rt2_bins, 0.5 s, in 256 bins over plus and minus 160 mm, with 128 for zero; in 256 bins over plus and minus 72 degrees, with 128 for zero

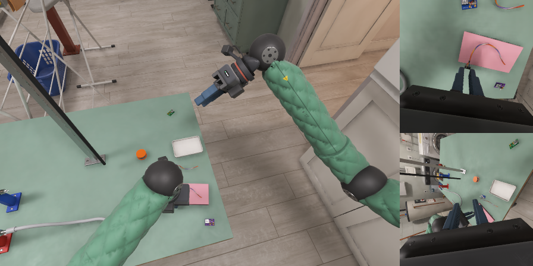R 768 295 263, -11 78 -62, 48 -50 -72, 30. L 550 415 47, 1 0 -100, -14 -99 0, 13. Camera 367 365 702, 55 -9 -83, -14 -99 2

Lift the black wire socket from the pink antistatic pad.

0 128 128 128 128 128 128 185 164 125 184 113 110 121 234
